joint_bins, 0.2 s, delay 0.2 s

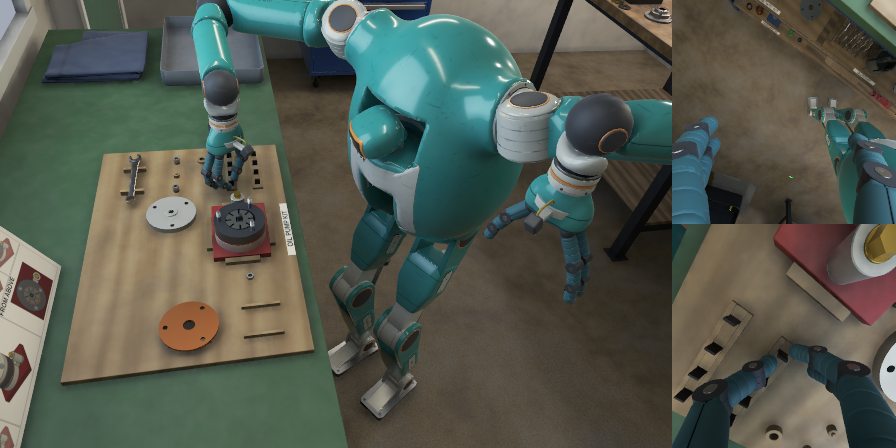R joints 62 78 -58 129 82 -84 54, 352 -262 35, 0 0 -100, 98 19 0, 21, tips 0 -16 145, 12 13 146, -12 31 146. L joints 95 128 -61 134 -57 96 -59, 233 399 265, 1 0 -100, 0 -100 0, 126, tips 0 75 145, 12 -74 147, -12 -74 147. Torso joints 471. Base. Camera 825 577 822, -51 -51 -69, -75 65 7

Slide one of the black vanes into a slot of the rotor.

128 128 128 128 128 128 128 6 128 130 128 128 127 128 128 128 128 128 128 128 128 128 128 128 255 128 128 128 128 128 128 128 128 128 128 128 128 128
